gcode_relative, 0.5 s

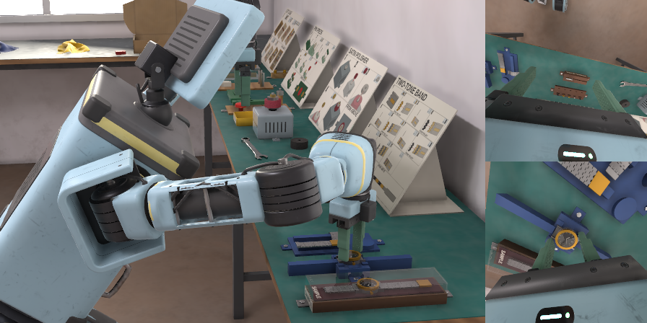R 543 -177 47, 0 0 -100, 71 71 0, 47. L 371 222 287, 0 0 -100, 0 100 0, 110. Base. Camera 145 -1510 693, 12 94 -31, 99 -13 0

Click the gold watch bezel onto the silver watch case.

T1 G91 G1 X1.2 Y0.0 Z5.8
